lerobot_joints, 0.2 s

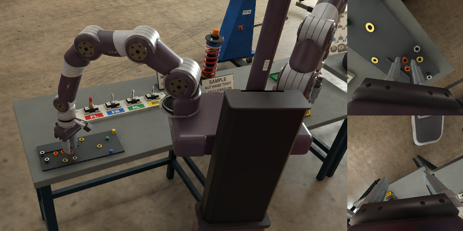R joints 40 17 21 127 0 14 -40, 269 -365 229, 0 0 -100, 0 100 0, 94. L joints 71 56 30 76 0 18 -16, 192 576 44, 0 0 -100, -82 57 0, 27. Torso joints 889. Base. Camera -859 378 1013, 78 -15 -60, -12 -99 9
{"right_j1.pos": 40.3, "right_j2.pos": 17.2, "right_j3.pos": 21.4, "right_j4.pos": 127.1, "right_j5.pos": -0.2, "right_j6.pos": 14.4, "right_j7.pos": -40.1, "right_grip.pos": 100, "left_j1.pos": 71.2, "left_j2.pos": 56.1, "left_j3.pos": 30.4, "left_j4.pos": 75.8, "left_j5.pos": 0.0, "left_j6.pos": 17.8, "left_j7.pos": -16.0, "left_grip.pos": 29, "t1.pos": 888.7, "forward.pos": 0.0, "left.pos": 0.0, "turn_left.pos": 0.0}

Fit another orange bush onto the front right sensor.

{"right_j1.pos": 40.3, "right_j2.pos": 17.2, "right_j3.pos": 21.4, "right_j4.pos": 127.1, "right_j5.pos": -0.2, "right_j6.pos": 14.4, "right_j7.pos": -40.1, "right_grip.pos": 100, "left_j1.pos": 71.2, "left_j2.pos": 57.1, "left_j3.pos": 30.4, "left_j4.pos": 75.0, "left_j5.pos": 0.0, "left_j6.pos": 17.5, "left_j7.pos": -16.0, "left_grip.pos": 29, "t1.pos": 888.7, "forward.pos": 0.1, "left.pos": 0.3, "turn_left.pos": 0.0}
